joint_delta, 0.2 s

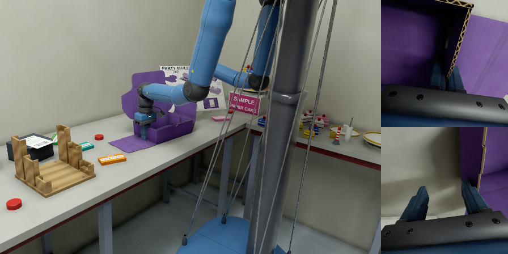R joints 0 -5 108 9 -93 7, 440 -181 120, 17 16 -97, 9 98 18, 62. L joints -12 8 76 0 -83 5, 466 136 15, 0 0 -100, 12 99 0, 6. Torso joints 762. Camera -442 1144 559, 51 -79 -34, -82 -56 6

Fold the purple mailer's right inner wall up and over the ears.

R452483508519565532501 L501504485500509500494
